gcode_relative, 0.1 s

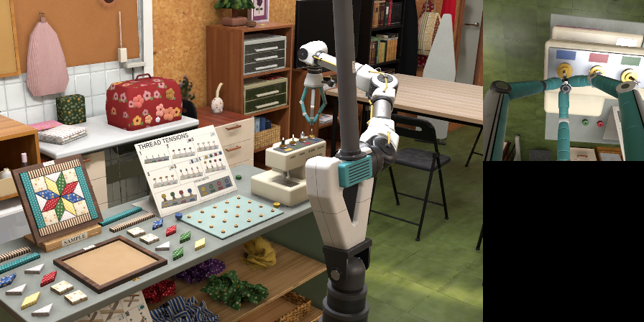R 598 -569 1070, 0 0 -100, 41 91 0, 10, tips 0 -9 199, 11 7 199, -10 6 199. Base. Camera -893 1388 1717, 66 -68 -32, -71 -70 1

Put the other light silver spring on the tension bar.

G91 G1 X-0.5 Y-0.7 Z-3.8 A0.0 B0.0 C0.0 S0.0
